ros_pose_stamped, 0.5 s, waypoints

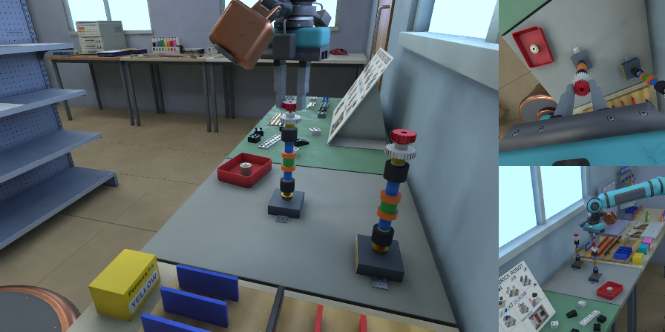R 647 408 225, 0 0 -100, 97 -26 0, 28. Camera 725 -127 351, -26 87 -43, 96 28 -2
pose: {position: {x: 0.6466, y: 0.4078, z: 0.2248}, orientation: {x: -0.793, y: -0.610, z: -0.002, w: 0.000}}
gripper: {position: 0.0282}

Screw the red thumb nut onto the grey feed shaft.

pose: {position: {x: 0.6466, y: 0.4069, z: 0.2232}, orientation: {x: -0.921, y: -0.390, z: -0.001, w: 0.000}}
gripper: {position: 0.0233}
